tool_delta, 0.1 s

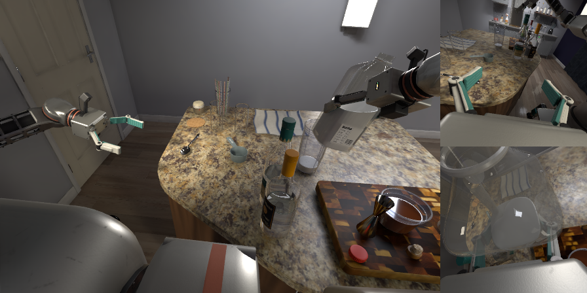R 347 281 546, -16 68 71, 96 26 -4, 100. L -293 408 618, 95 26 -17, -17 0 -99, 143. Camera 590, 0 59 81, 100 0 0

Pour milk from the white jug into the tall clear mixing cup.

R440540503482501486490 L500501499500500500500
